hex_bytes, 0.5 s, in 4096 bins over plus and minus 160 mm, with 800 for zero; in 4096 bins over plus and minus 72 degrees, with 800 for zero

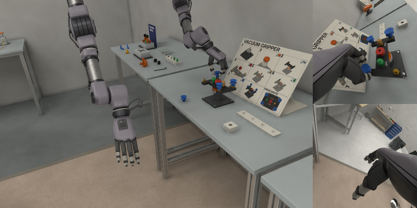R -140 597 782, 0 100 0, 23 0 -97, 96, tips 15 -12 123, 26 105 124, 5 106 125, -16 106 122, -40 102 103. L 284 510 1304, 3 100 -1, -79 3 61, 25, tips 15 -26 124, 22 -66 125, 5 -66 125, -12 -43 56, -28 -41 51. Base. Camera 640, -4 46 89, 100 8 0

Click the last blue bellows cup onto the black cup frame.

8008008008008008000008008008008008008008008008008008008008008008008258137678027EB81C6C780088180181277280180077E80880381385A80381384D800800800
